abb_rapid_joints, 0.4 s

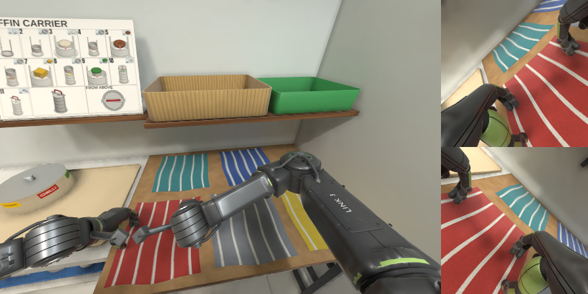R joints 83 10 -98 119 -136 95 -77, 376 52 804, 0 -1 -100, 99 11 0, 48, tips 15 15 124, 24 78 125, 6 78 125, -9 40 66, -22 39 60. L joints 69 76 -84 139 43 -65 63, 379 243 802, -1 1 -100, -99 15 1, 48, tips 15 -15 124, 24 -79 125, 6 -79 125, -10 -41 65, -21 -39 59. Torso joints 309. Base. Head -9 34. Camera 109 -11 1296, 81 -12 -57, -15 -99 0
T_ROB_R: MoveAbsJ [83.3,10.1,-98.0,119.2,-136.3,94.5,-76.6], vmax, fine, tool0;
T_ROB_R: g_MoveTo 47.8;
T_ROB_R: Set_thumb [14.9,15.4,124.5];
T_ROB_R: Set_index [23.9,77.9,125.4];
T_ROB_R: Set_middle [6.1,78.3,125.2];
T_ROB_R: Set_ring [-9.5,40.4,65.6];
T_ROB_R: Set_little [-21.7,38.9,60.0];
T_ROB_L: MoveAbsJ [69.2,76.0,-84.5,138.8,43.1,-65.2,63.3], vmax, fine, tool0;
T_ROB_L: g_MoveTo 48.4;
T_ROB_L: Set_thumb [14.8,-15.3,124.2];
T_ROB_L: Set_index [23.8,-78.8,125.3];
T_ROB_L: Set_middle [6.2,-78.6,125.3];
T_ROB_L: Set_ring [-9.5,-40.6,65.4];
T_ROB_L: Set_little [-21.1,-38.6,59.4];
Set_torso [309.0];
Set_base [0.0,0.0,0.0];
Set_head [-8.6,34.5];

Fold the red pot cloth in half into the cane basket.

T_ROB_R: MoveAbsJ [83.0,10.1,-98.5,119.0,-136.9,94.2,-76.4], vmax, fine, tool0;
T_ROB_R: g_MoveTo 47.9;
T_ROB_R: Set_thumb [15.5,15.1,124.5];
T_ROB_R: Set_index [23.9,78.0,125.4];
T_ROB_R: Set_middle [6.1,77.7,125.2];
T_ROB_R: Set_ring [-9.5,40.4,65.5];
T_ROB_R: Set_little [-21.5,38.9,60.1];
T_ROB_L: MoveAbsJ [68.5,75.8,-84.8,138.5,42.1,-64.7,63.6], vmax, fine, tool0;
T_ROB_L: g_MoveTo 48.5;
T_ROB_L: Set_thumb [14.9,-15.0,124.2];
T_ROB_L: Set_index [24.0,-78.1,125.3];
T_ROB_L: Set_middle [6.3,-78.5,125.2];
T_ROB_L: Set_ring [-9.6,-40.7,64.9];
T_ROB_L: Set_little [-20.9,-38.6,59.4];
Set_base [-0.1,0.0,0.0];
